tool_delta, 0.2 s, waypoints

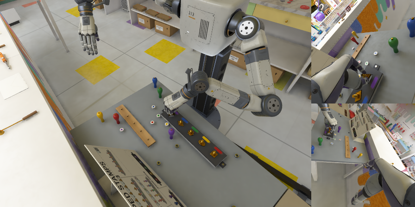R -327 525 826, 0 100 0, 7 0 -100, 96, tips 15 -12 123, 21 106 124, 4 106 125, -13 107 122, -28 104 102. L 39 728 549, -4 100 -1, 99 4 12, 3, tips 15 -33 124, 16 -58 126, 6 -44 67, -10 -41 60, -21 -41 54. Base. Camera 1638, -4 77 63, 100 5 0

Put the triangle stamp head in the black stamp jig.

R500500500r500500500 L500500503501501497497t501492498i501508498m500500500r500500500l500501500 B500500500
